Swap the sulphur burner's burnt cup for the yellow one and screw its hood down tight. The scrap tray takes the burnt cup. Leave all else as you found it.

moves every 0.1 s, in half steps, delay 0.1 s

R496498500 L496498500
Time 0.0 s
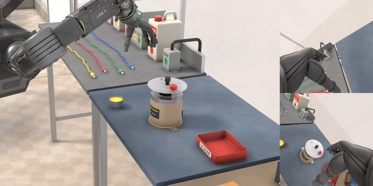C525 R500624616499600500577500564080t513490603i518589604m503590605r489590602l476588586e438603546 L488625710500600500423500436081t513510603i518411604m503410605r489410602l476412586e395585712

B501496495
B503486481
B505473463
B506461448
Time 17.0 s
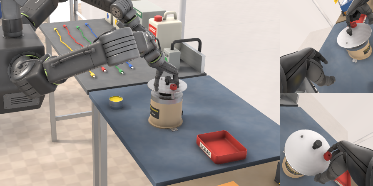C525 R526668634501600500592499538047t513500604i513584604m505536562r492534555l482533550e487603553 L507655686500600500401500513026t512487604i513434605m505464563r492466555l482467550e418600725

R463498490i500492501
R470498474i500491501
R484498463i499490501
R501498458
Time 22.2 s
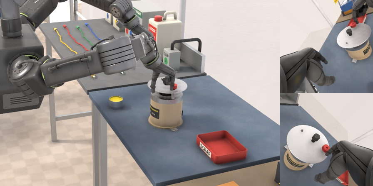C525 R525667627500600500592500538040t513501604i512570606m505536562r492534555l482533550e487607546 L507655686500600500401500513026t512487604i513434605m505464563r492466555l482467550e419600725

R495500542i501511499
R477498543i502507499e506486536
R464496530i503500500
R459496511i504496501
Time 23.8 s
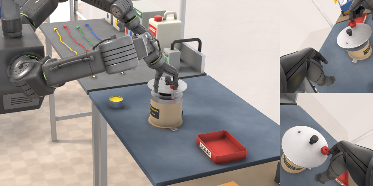C525 R528667630500600500593500538045t513501604i510579604m505536562r492534555l482533550e488607550 L508655686500600500401500513026t512487604i513434605m505464563r492466555l482467550e419600725

R534498526
Ri502498500
hold
R502500500
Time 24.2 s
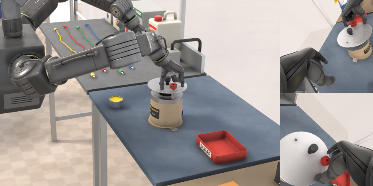C525 R532667635500600500592500538045t513500604i512579605m505536562r492534555l482533550e489607554 L507655686500600500401500513026t512487604i513434605m505464563r492466555l482467550e418600725

hold
hold
R498498500500538500500t500506500i500493500
R498496498500578500500t500512500i500487500
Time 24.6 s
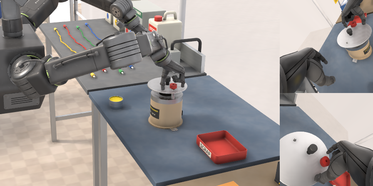C525 R533667635500600500593500538044t513500604i513578605m505536562r492534555l482533550e489607555 L507655686500600500401500513026t512487604i513434605m505464563r492466555l482467550e418600725

R498496500500608500500t500512500i500486500e502468594
R496496502500620500500t500511500i500487500e488448621
R496496502498624500500t500509500i500488500e471434642
R498492500498620498500t500509500i500490500e460440648
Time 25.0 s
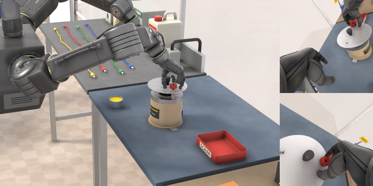C525 R533668635499600500600501491025t513512604i513564605m505536562r492534555l482533550e489602565 L507655686500600500401500513026t512487604i513434605m505464563r492466555l482467550e418600725

R498492498498588496500t500508500i500496500e467460612
R498492500t500498500e478480567
R496494498500522498500t500501499i501494498m500500499r500500499l500500499
Rt501507498i502488497m500500497r500500497l500500498
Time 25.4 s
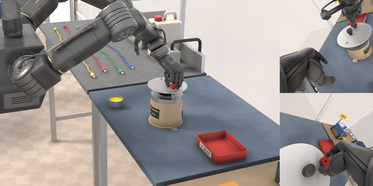C525 R533667635500600500581500441015t513519604i513558605m506536562r492534555l482533550e483594584 L507655686500600500401500513026t512487604i513434605m505464563r492466555l482467550e418600725

Rt501513497i502484495l501500498
Rm500500497l501500498
Rt501513497i502484495m500500497r500500498l501501498
R498498502498492500500r500500498
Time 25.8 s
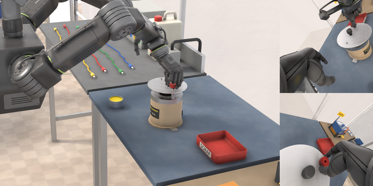C525 R533667634500600500579500439011t513522604i513555605m506536559r492534552l482533548e483594585 L507655686500600500401500513026t512487604i513434605m505464563r492466555l482467550e418600725

R498500500500454500500m500500497r500500498l500500498
R498500500500412500500r500500498l500500498
R496500500500378500500m500500497r500500498e524526377
R494498500500362500500e536566350
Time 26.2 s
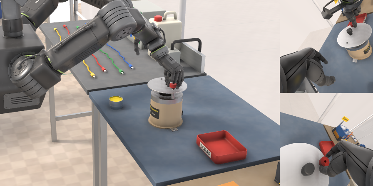C525 R533667635500600500590500456011t513522604i513555605m506536556r492534550l482533546e483593580 L507655686500600500401500513026t512487604i513434605m505464563r492466555l482467550e418600725

R496498498500358500500t501511497m500501498r500501498l500501498e534588348
R496496498502356498500
R496496498502356498500
R496494498502356496500
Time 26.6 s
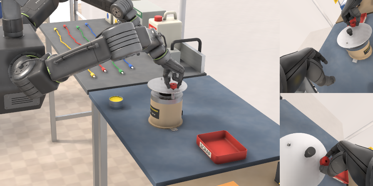C525 R533667635498600499592502540010t513523604i513556605m506537553r492535548l482534543e489607553 L507655686500600500401500513026t512487604i513434605m505464563r492466555l482467550e418600726

R498496498504356498500
R500496496504356498500r500501499l500501500
R500494498504356498500
R498494498504360500500e531564548
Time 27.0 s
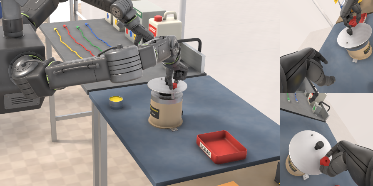C525 R533667635500600497536503593011t513523604i513556605m506537553r492535547l482535543e492619548 L507655686500600500401500513026t512487604i513434605m505464563r492466555l482467550e418600726

R496488500506382500500
R496480498506412502500
R496466494e511502539
R499456488502482502500e501484516
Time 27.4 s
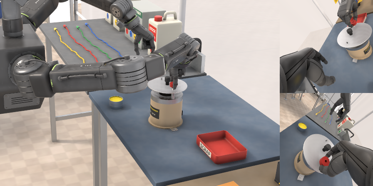C525 R533665635501600500475501597011t513522604i513554605m506537553r492536547l482535543e495624555 L507655686500600500401500513026t512487604i513434605m505464563r492466555l482467550e418600725

R504464472500510500500
R507480452500528500500
R512496437500540500500
R513504427500546500500
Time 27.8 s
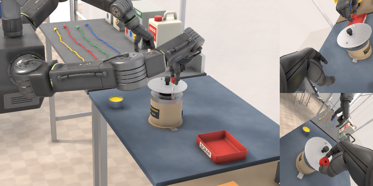C525 R534660630500600500479500598011t513521604i513554605m506537553r492536547l482535543e493622550 L507655686500600500401500513026t512487604i513434605m505464563r492466555l482467550e418600725

R515508425500550500500
R513512429500550500500
R512518439500550500500
R509528449500550500500
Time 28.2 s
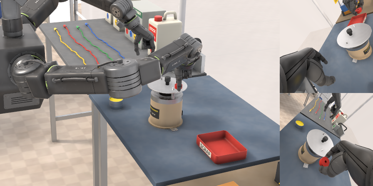C525 R537661619500600500503500600011t513521604i513554605m506537553r492536547l482535543e489622540 L507655686500600500401500513026t512487604i513434605m505464563r492466555l482467550e418600725

R507542460500550500500
R504550472500550500500 L498500498
R501562482500550500500 L505498484
R499568492500550500500 L516496465
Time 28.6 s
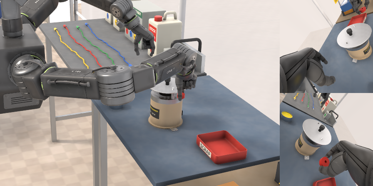C525 R539669612500600500534500594011t513521604i513554605m506537553r492536547l482535543e485624531 L507655686500600500401500513026t512487604i513434605m505464563r492466555l482467550e419600725

R496574498502550500500e496504494 L530494438
R496576500502550500500 L542494413
R496578500502550500500 L551494395
R496578500500550500500 L556492383
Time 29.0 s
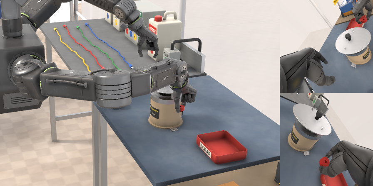C525 R539681611500600500559500581011t513521604i513554605m506537553r492536547l482535543e484625530 L513654676500600500401499513026t512487604i513434605m505464563r492466555l482467550e428599717

R496578502500550498500 L558490380e577500403
R496576502500550498500 L558494380e573506399
R496574502500548498500 L553506389e564512404
R498570502500546500500 L544522405e558522416
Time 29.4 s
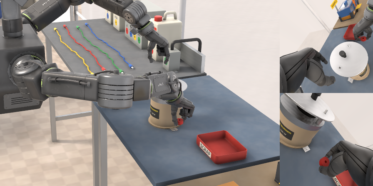C525 R539694611500600499579500562011t513521604i513554605m506537553r492536547l482535543e486628533 L523653657499600501401499513026t512487604i513434605m505464563r492466555l482467550e440599702

R498560502502540500500 L530536436e542526443
R498546502502532498500 L516544465e528526468
R496534502500524498500 L505544484e517522485
R496522502500516498500 L498540496e510518495
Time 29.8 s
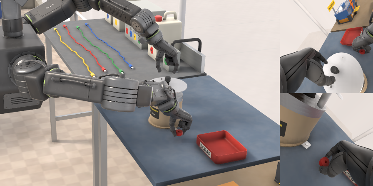C525 R539703611500600500589500545011t513521604i513554605m506537553r492536547l482535543e488631536 L528658647499600500401499513026t512487604i513434605m505464563r492466555l482467550e444602695

R496514502500510500500 L496528500e508514497
Le504508498
hold
hold
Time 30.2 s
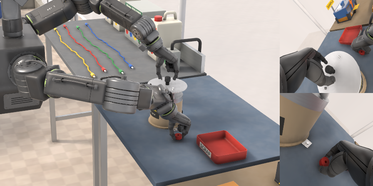C525 R539706611500600500592500539011t513521604i513554605m506537553r492536547l482535543e489633537 L528663646500600500401500513026t512487604i513434605m505464563r492466555l482467550e446604694

hold
hold
hold
R498498500
L496498504
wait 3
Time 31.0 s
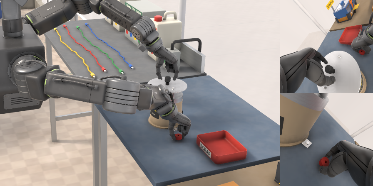C525 R539706611500600500592500538011t513521604i513554605m506537553r492536547l482535543e489633537 L528664646500600500401500513026t512487604i513434605m505464563r492466555l482467550e445604694

hold
Rt500507499i501492498 L498504502t500494500i500505500
R498496502t501500500i500499500 L498506502t500489500i500511500
Rt500499500i500501500 L498506502t500488500i500512500
Rt500499500i500502500 Lt500489500i500512500
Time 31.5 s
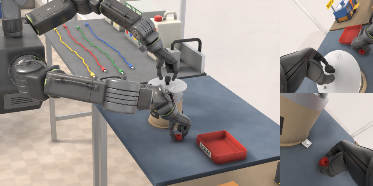C525 R539706611500600500592500538013t513520604i513555605m506537553r492536547l482535543e489633537 L528664646500600500401500513016t512480604i513441605m505464563r492466555l482467550e446604694

Rt500498500i500502500 Lt501500500i500502500
Rt500498500i500503500 Lt501497499i501506498m500500499r500500499l500500499
Rt500492500i500510500m500499503r500500502l500499502 Lt501490496i502512495m500500497r500500497l500500498
Rt500487500i500515500m500500505r500499503 Lt502485495i503515494
